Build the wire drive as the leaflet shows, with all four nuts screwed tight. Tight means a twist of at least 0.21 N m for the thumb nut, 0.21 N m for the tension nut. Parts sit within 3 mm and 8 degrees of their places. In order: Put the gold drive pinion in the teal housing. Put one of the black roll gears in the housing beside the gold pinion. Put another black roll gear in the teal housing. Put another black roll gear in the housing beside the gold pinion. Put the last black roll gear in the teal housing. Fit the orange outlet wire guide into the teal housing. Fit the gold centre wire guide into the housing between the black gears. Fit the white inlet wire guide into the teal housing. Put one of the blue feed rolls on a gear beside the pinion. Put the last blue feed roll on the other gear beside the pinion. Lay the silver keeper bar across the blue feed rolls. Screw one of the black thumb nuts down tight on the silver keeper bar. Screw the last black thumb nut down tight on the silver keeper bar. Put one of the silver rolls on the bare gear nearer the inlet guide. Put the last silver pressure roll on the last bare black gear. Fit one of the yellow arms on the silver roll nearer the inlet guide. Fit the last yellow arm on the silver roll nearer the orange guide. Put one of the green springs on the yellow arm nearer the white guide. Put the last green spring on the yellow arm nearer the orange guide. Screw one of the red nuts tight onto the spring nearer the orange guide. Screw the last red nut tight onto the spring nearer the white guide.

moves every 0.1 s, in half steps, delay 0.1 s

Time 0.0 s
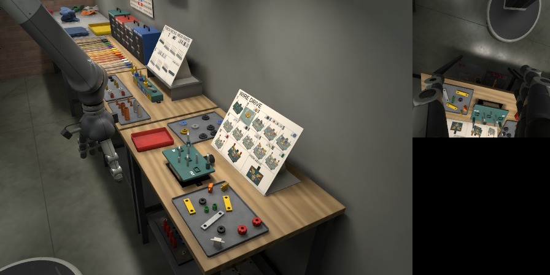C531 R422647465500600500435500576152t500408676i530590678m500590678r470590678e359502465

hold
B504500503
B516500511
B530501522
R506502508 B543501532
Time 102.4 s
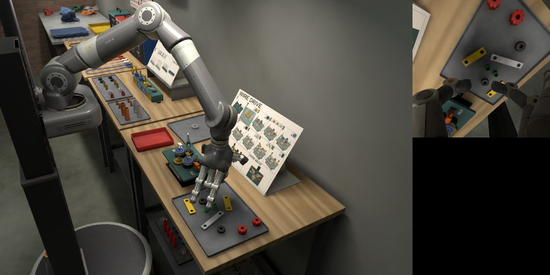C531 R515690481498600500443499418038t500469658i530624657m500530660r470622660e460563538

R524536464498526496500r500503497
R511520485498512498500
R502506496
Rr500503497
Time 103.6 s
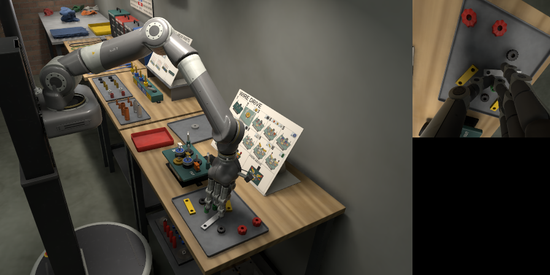C531 R519695476500600500433499426000t500519676i530529691m500533691r470534692e463569535

Rt500525483i500486498m500485499r500488499
Rt500511491i500488495m500478496r500493497
Rt500500495i500488482m500461479r500491483
Rt500484499i500492461m500468458r500489460
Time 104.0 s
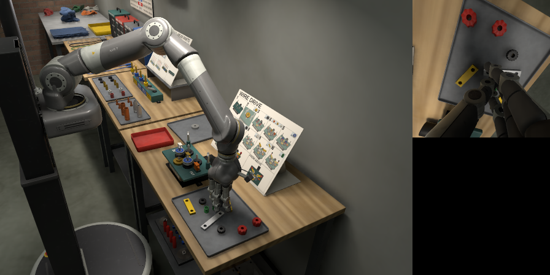C531 R518695476499600500433499426000t500522674i530508684m500535689r470513686e463569535

Rt500479500i500506451m500480447r500501449
Rt500477503i500512463m500484456r500504459
Rt500478508r500509484
Rt500488503i500505494m500495488r500506497
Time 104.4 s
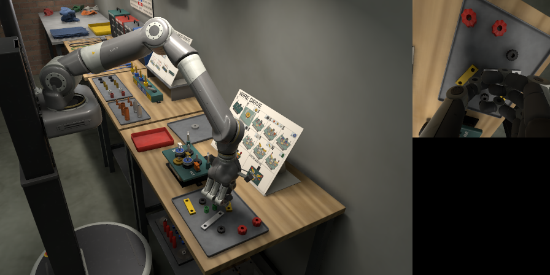C531 R518695476499600499433499426000t500502674i530512634m500518641r470510634e463569535

Rt500495500m500499495r500504498
R500502500t500498500m500499495r500502497
R500514500m500498495
R500528500500500498500
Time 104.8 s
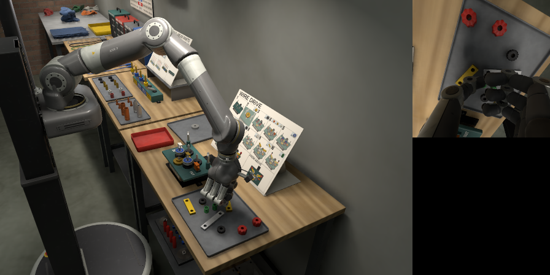C531 R518696476499600500433499426000t500498675i530514633m500517634r470514633e463570535

R500536500t500501501
R500534500m500499499
R500526500
R500516498t500501500
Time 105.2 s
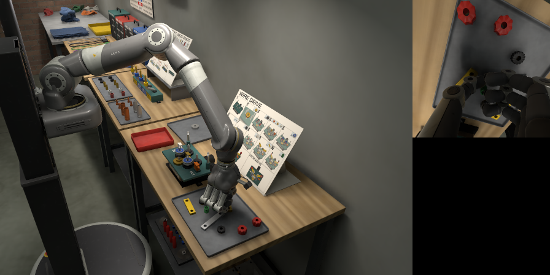C531 R519704476500600500433500426000t500498675i530514633m500516633r470514632e464574533

R493508491t500502500m500499499
R485502487
R483500483m500499500
R483500481t500500501
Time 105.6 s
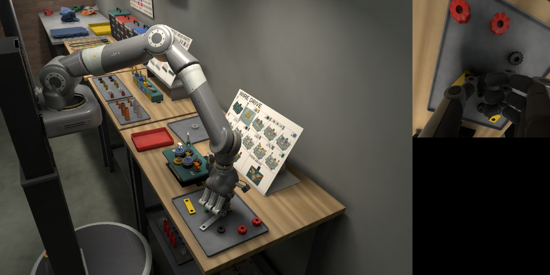C531 R516705474500600500433500426000t500500675i530514633m500515632r470514632e464574532

R481500481t500500501
R483498483
R491492489
R498480496
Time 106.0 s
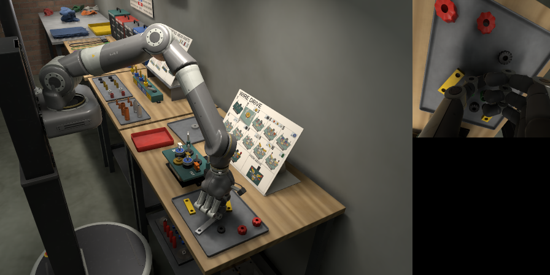C531 R513704470501600500433500426000t500500676i530514633m500514632r470514632e464572529

R500462500
R500450500
R500466500
R500490500
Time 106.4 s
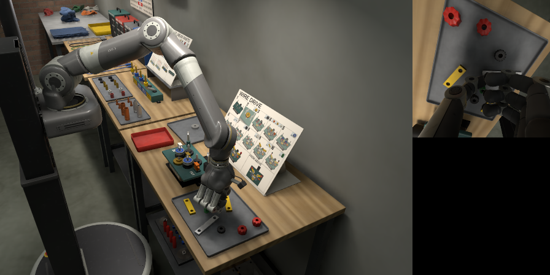C531 R513695470501600499433500426000t500500676i530514633m500514632r470514632e462567531

hold
hold
Rt500499500i500501501r500501501
Rt500487505i500508516m500504514r500508516
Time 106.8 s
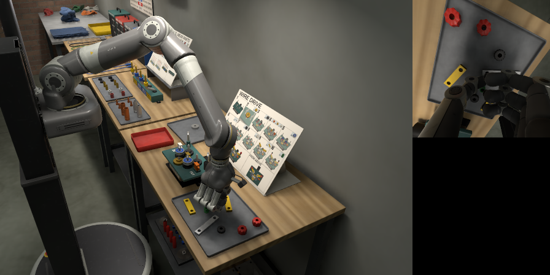C531 R513696470500600500433500426000t500500676i530514633m500514632r470514633e462567531

Rt500459510i500540539m500524537r500540539
Rt500438507i500582536m500556544r500582536
Rt500430499i500594510m500567529r500594510
Rt500447494i500571486m500547510r500571486
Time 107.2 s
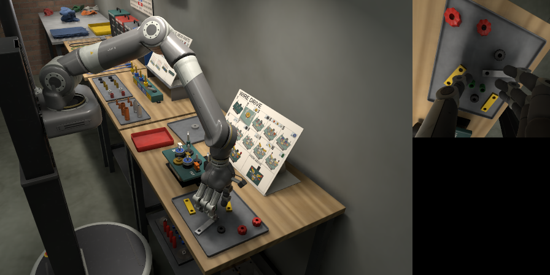C531 R513696470500600500433500426095t500446686i530590675m500565680r470590675e462567531

Rt500461490i500534482m500521500r500534482
Ri500513490m500509498r500512491
hold
R498498500500498500500t500499498m500498499
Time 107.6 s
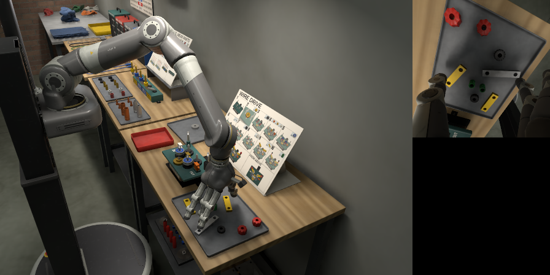C531 R513696470500600500433500426152t500409677i530625657m500589678r470624657e462567531

R494490496500484502500t500510499m500489500
R491482489500464502500m500489500
R487490483498442502500t500510499m500489500
R481504479496426502500t500508499m500490499
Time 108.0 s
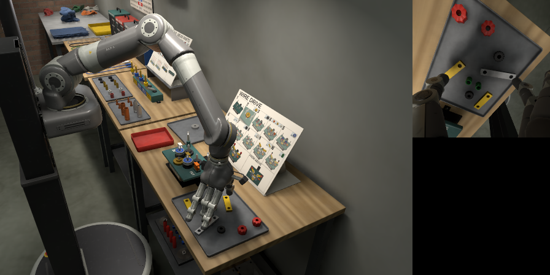C531 R511693468500600499455499411134t500420677i530625656m500576679r470624657e460564528

R479512479496418502500t500507499m500489499
R477512478496416502500t500506500m500489500
R477510476494416500500t500507500m500488500
R477512476494416498500t500508500m500487500
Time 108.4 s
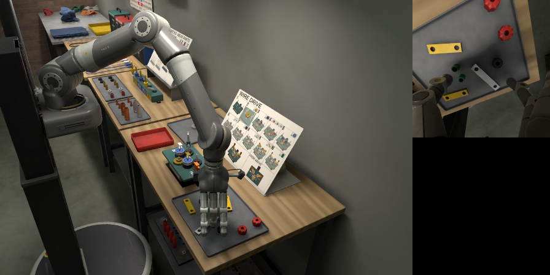C531 R507696464500600495510495401115t500426676i530625656m500565678r470624657e458561521

R477512478496420498500t500509500m500488500
R479512479496426498500t500509500m500488500
R485516483498442498500t500509500m500488494
R489522489498460500500t500509499m500488489
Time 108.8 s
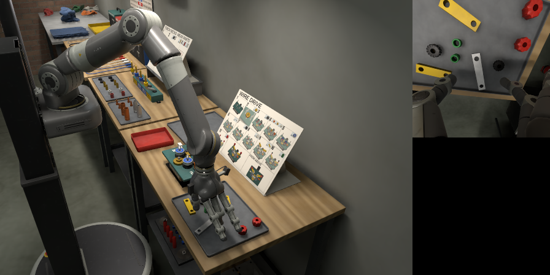C531 R502699459506600494567491426087t500437676i530625656m500547677r470624657e452556508

R494516496498480500500t500510499m500487483
R498506500500494500500t500510500m500489488
Rt500510499m500489493
Rt500512492m500490498
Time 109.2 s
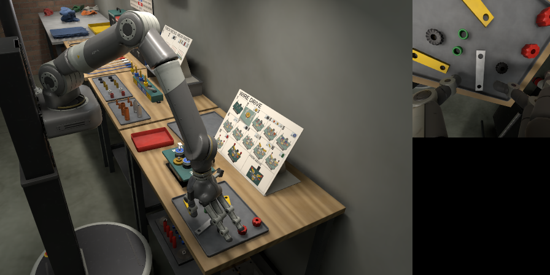C531 R502701458506600494574491433060t500448676i530625656m500531661r470624657e451557506

Rt500512488m500494499
Rt500513484m500495500
Rt500512488
Rt500509493
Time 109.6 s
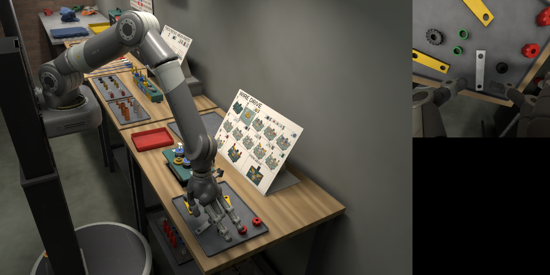C531 R502701458506600494574491433036t500464660i530625656m500524660r470624657e451557506

Rt500506498
Rt500505500
Rt500505501
hold
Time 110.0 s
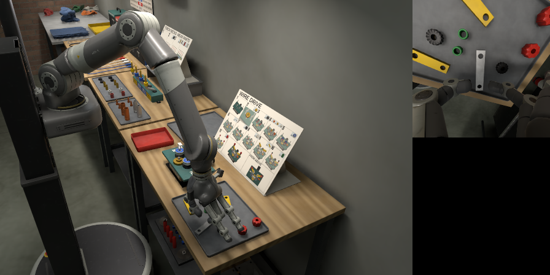C531 R502701458506600494574491433029t500471657i530625656m500523660r470624657e451557506

hold
hold
R500510502t500501500
R502528504
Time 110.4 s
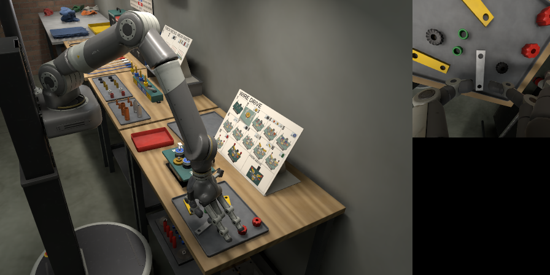C531 R502702458506600494574491433026t500474658i530625656m500523660r470624657e451557506

R502538502500498500500
R502534500
R500522500500500498500
hold
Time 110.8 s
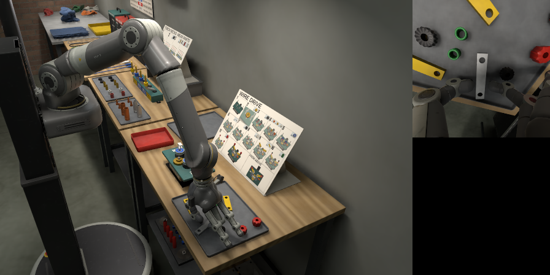C531 R502709458507600494574491434026t500474658i530625656m500523660r470624657e453562504

hold
R498500500
Rm500499500
Rt500505500m500495500
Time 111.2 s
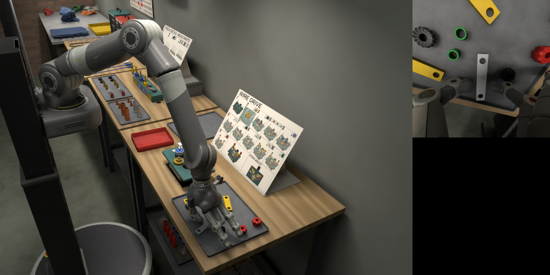C531 R502709458507600494574491433026t500474658i530625656m500523660r470624657e453562504

Rm500495500
Rm500495500
Rt500504500m500495500
Rm500495500
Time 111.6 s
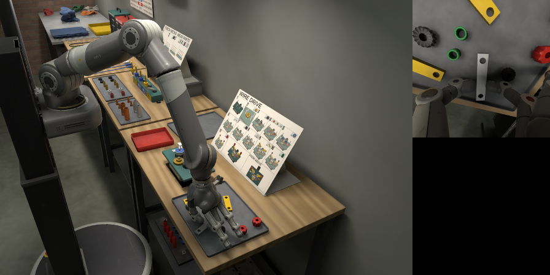C531 R502709458507600494574491433015t500479658i530625656m500517660r470624657e453562503

Rt500503500m500495500
Rt500501500m500499500
Rt500503498i500497503m500494497r500498502
Rt500506496i500493506m500488493r500493505
Rt500509494i500493506m500484490r500493506
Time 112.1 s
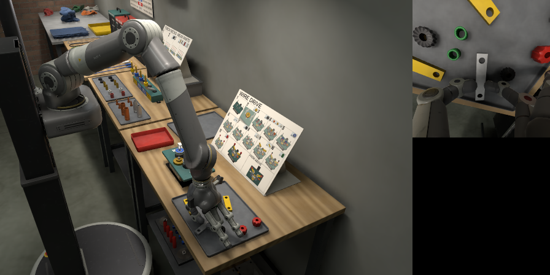C531 R502709458507600494574491433012t500480658i530624657m500516661r470624658e453562503

R500498500i500493506r500492506
R500496500t500510494i500492506m500483490r500492506
R500494500i500492506r500492506
R500492500i500492506r500492505
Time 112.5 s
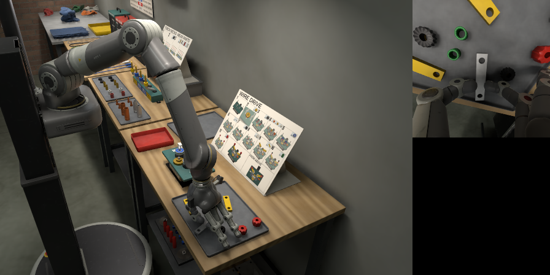C531 R502709458507600494574491433012t500480658i530614666m500515661r470613666e453562504

R497480510500496500500i500492505r500492505
R494464526500488500500i500494504r500492505
R487450551500476502500i500497501r500492505
R477442579502464504500i500497502r500493504
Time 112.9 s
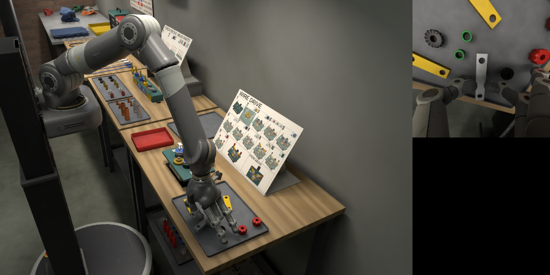C531 R501703462507600494578491439012t500480658i530606671m500515661r470604672e450554507

R472440596502458504500
R469440602502454504500i500495503
R471440604502454504500i500498501
R471440604502454504500
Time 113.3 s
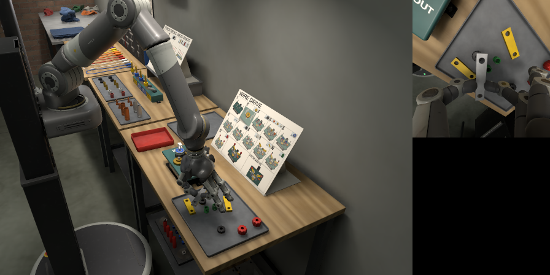C531 R495690483507600497594493467012t500480658i530602674m500515661r470598675e441538516

R471442604502452506500i500500499r500499500
R471440606502452506500
R469448608502452506500i500498501r500499500
R469460612502450506500i500495502r500497501
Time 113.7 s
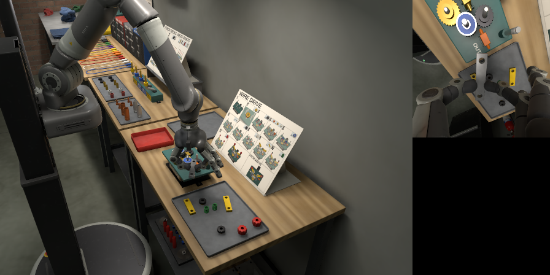C531 R488677506505600499600495503012t500480658i530601673m500515661r470597675e429527527

R469480612500450506500
R469502608500452504500
R476522589500460504500i500498501
R484534557500474502500
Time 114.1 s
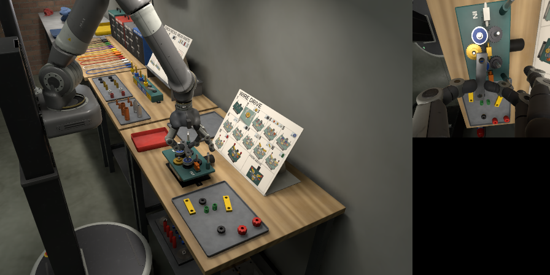C531 R481675530502600500592498539012t500480658i530596676m500515661r470595676e426524535

R492528530502488502500
R497512510
hold
hold
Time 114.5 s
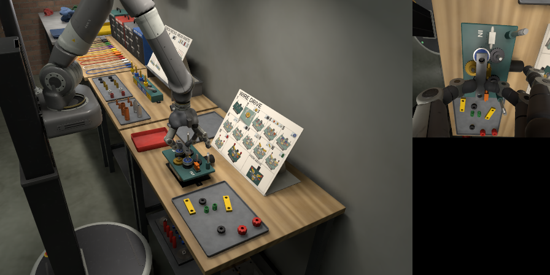C531 R480679536501600500588499547012t500480658i530595676m500515661r470595676e428525536

R500500500
R500504500502500500500
R500508500504500502500
R500510498
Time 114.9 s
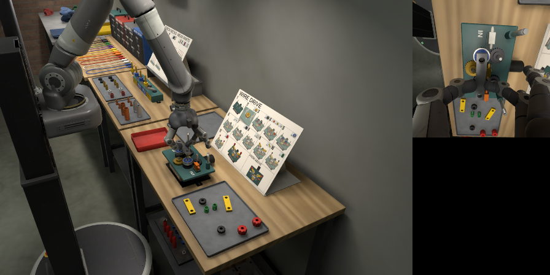C531 R480680536500600501588499547012t500480658i530595676m500515661r470595676e429526535

R500514500
R500522502
R500528500
R500520500
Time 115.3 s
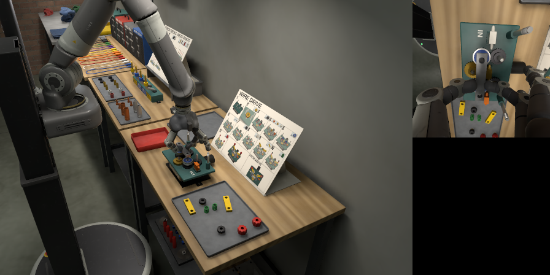C531 R480684536500600502588499547012t500480658i530595676m500515661r470595676e433529534

hold
hold
hold
R500508500
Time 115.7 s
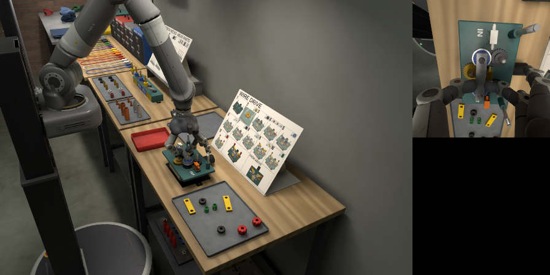C531 R480685536500600502588499547012t500480658i530595676m500515661r470595676e433529534

R500514500
R500510500
hold
hold
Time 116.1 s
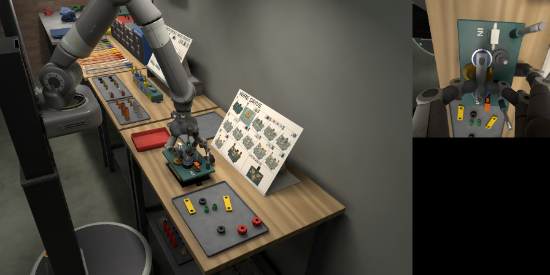C531 R480688536500600502588499547012t500480658i530595676m500515661r470595676e435530534

Rt500507496m500487493
R500498500t500503499m500495498
R500496500t500499500m500501500
R500494498t500498500m500502500
R505486486500496500500t500496500m500504500
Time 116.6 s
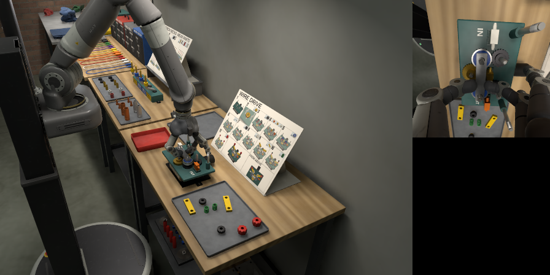C531 R480687536500600502588499547012t500480658i530595676m500516661r470595676e434530534

R512476467500494500500t500492500i500508496m500509500r500509496
R526472436500490500500t500492500i500517491m500510500r500519490
R536476410498484500500i500520488m500508499r500519489
R543486395498482500500i500516489r500515490
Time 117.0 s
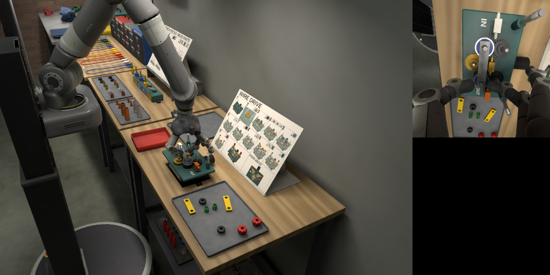C531 R484682526500600502585499553029t500473658i530606671m500525661r470608670e432529527

R545496391500482498500i500513490r500511492
R545512393500482498500i500510492r500510492
R541532396498482498500
R534560416498486498500
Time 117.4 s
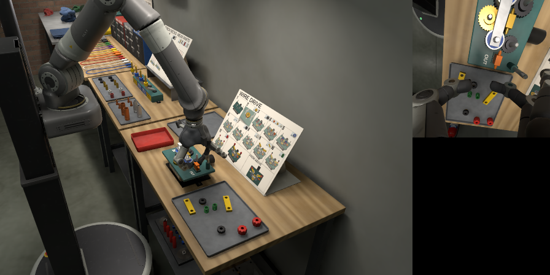C531 R494683502500600502577498564034t500470658i530623659m500527660r470622660e437536512

R526580436498490498500r500502498
R519574459498492498500
R512554477
R505526492r500503498
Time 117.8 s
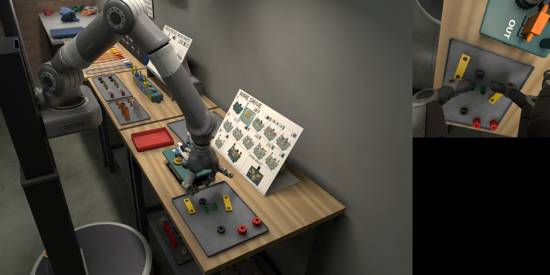C531 R499698489501600502571499570034t500470658i530624658m500527660r470623659e445549504

R500508500
Rr500502498
hold
R498502500
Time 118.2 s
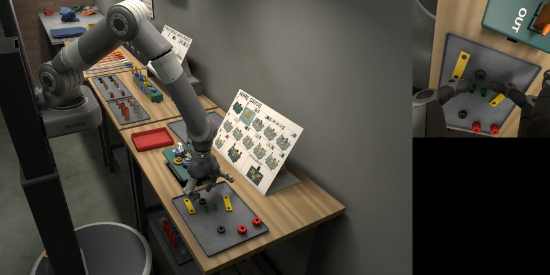C531 R499700488501600501571498570034t500470658i530624658m500527660r470625657e445549504

R498516500
R498534500
R500538500
R500530500
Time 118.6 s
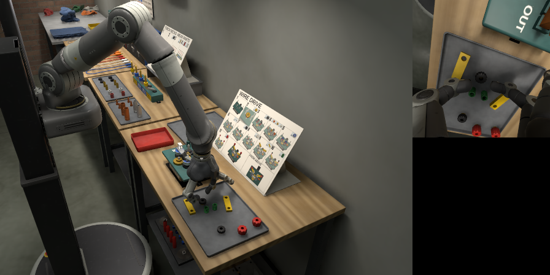C531 R499705488501600501571499570034t500470658i530624657m500527660r470625657e448553503

R498516502
hold
hold
hold
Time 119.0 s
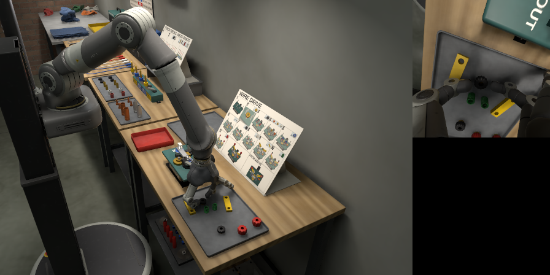C531 R499708489501600501572498570034t500470658i530624657m500527660r470625657e449555503

Rt500509499m500492500
Rt500501499m500499499
Rt500504498i500497502m500495498r500496503
Rt500505500i500501499m500495500r500499500
Rt500508500m500496501r500501499
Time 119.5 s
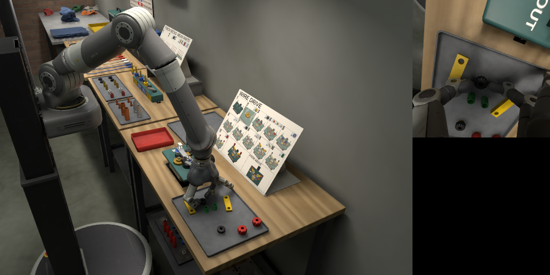C531 R499708489501600501572498570025t500474657i530622659m500523659r470623658e449555503

Rt500503500m500497501
Rt500499499m500498499r500501500
Rt500501498i500495504m500492496r500495504
Rt500505497i500493506m500488494r500493506
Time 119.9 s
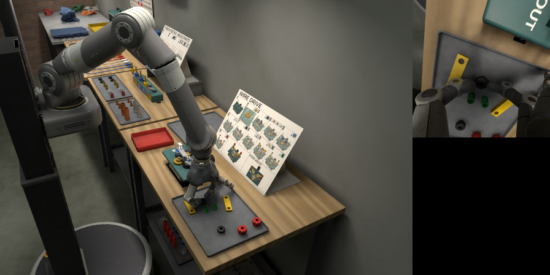C531 R499708489501600501571498570021t500477658i530625657m500521660r470625657e449555503

Rt500507496i500493506m500487494r500493506
R500498500t500509496i500492506m500487494r500492506
R500496500i500492506r500492506
R500494500i500492506r500492506
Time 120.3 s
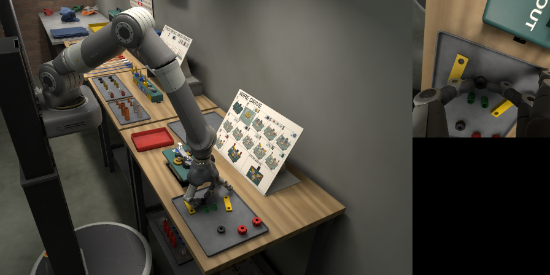C531 R499708489501600501572498570020t500476658i530615664m500520660r470615664e448554503

R500492500i500492505r500492505
R500480500i500492505r500492505
R500458500i500492505m500486494r500492505
R498430504i500492505r500492505
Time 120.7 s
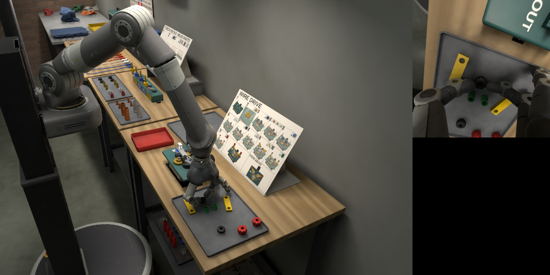C531 R499704489501600501571498570020t500476658i530606671m500520660r470606671e446551503

R495406514
R490394525500502502500
R486390535500504502500
R476406555502508502500
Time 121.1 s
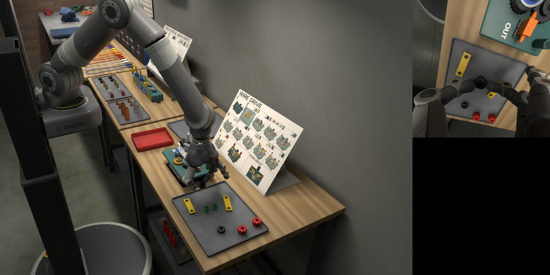C531 R498684492502600501572498569020t500476658i530599675m500520660r470599675e435535510

R465434580502510502500
R457466599500512502500
R455492609500512502500
R453508609500512502500
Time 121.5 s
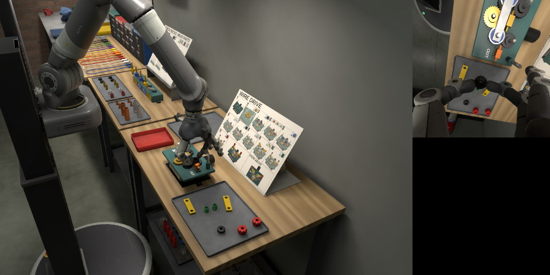C531 R491671507502600501577498564020t500476658i530599675m500520660r470599675e427526519

R453514609502512502500
R453516607502512500500
R453516603500512500500
R462516588500510500500
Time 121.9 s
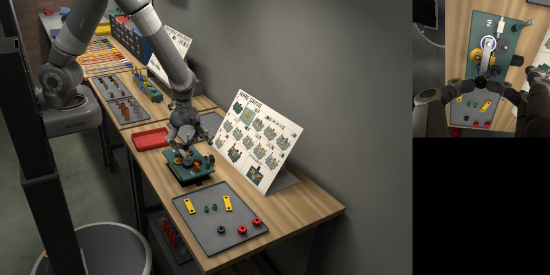C531 R479675534502600501583498556020t500476658i530599675m500520660r470599675e424522535

R474520562502508502500
R484518535502504502500
R493508514
hold
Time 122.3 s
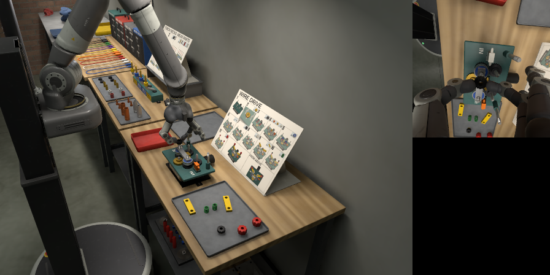C531 R474678546501600500586499552020t500476658i530599675m500520660r470599675e425523540

hold
hold
R502504500
R502508502
